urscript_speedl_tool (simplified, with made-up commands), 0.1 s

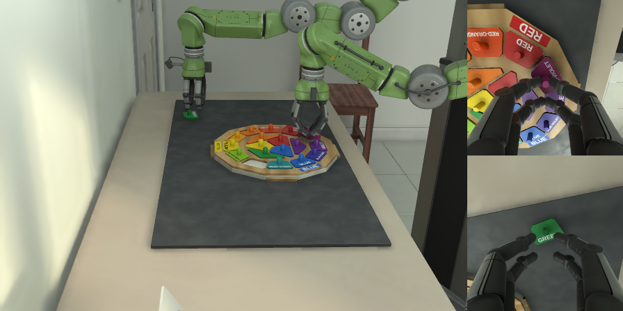R -112 575 1649, 0 100 0, 12 0 99, 27, tips 18 -21 147, 18 22 147, -18 21 147, -18 -21 147. L 217 573 1431, 0 100 0, 100 0 -1, 8, tips 19 12 146, 18 -12 146, -18 -6 145, -18 5 145. Base. Camera 632, 1 42 91, 100 -2 0

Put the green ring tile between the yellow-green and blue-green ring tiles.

right: speedl(in_tool([-0.002, -0.006, 0.046, 0.00, 0.00, 0.00]), a=5)
right: rq_move(201)
right: set_thumb([0.000, 0.000, 0.000])
right: set_index([0.000, 0.000, 0.000])
right: set_middle([0.000, 0.000, 0.000])
right: set_ring([0.000, 0.000, 0.000])
left: speedl(in_tool([0.000, 0.001, 0.019, -0.01, 0.00, 0.09]), a=5)
left: rq_move(255)
left: set_thumb([0.000, -0.019, -0.007])
left: set_index([0.000, 0.025, -0.015])
left: set_middle([0.000, 0.024, -0.014])
left: set_ring([0.000, -0.024, -0.014])
set_base([0.000, 0.000, 0.00])
